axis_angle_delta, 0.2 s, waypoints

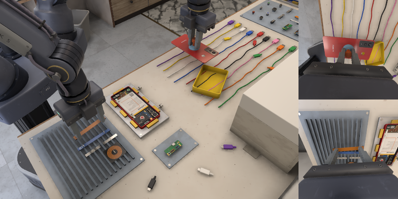R 420 -179 847, 0 0 -100, 39 92 0, 66. L 592 235 879, 0 0 -100, 89 -46 0, 18. Camera 738 -456 1372, -29 60 -75, 92 39 -5

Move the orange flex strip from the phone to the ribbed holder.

right position: -0.3 -0.5 -1.0; rotation: 0.00 0.01 -1.00 4.1; gripper: 6.0
left position: 0.0 0.0 0.0; gripper: 0.0
